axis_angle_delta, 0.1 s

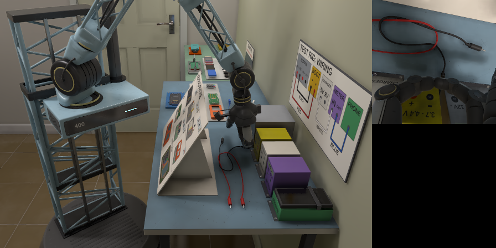R 509 438 46, 5 14 -99, -87 50 3, 0, tips 0 -11 159, 30 122 159, 0 9 161, -30 119 162. Base. Camera 1170 -339 683, -70 53 -49, 60 80 1

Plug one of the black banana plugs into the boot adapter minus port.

position: 0.4 0.7 0.4; gripper: 0.0; thumb: 0.0 0.0 -0.2; index: 0.0 -0.2 0.2; middle: 0.0 -0.4 -0.2; ring: 0.0 0.1 -0.1
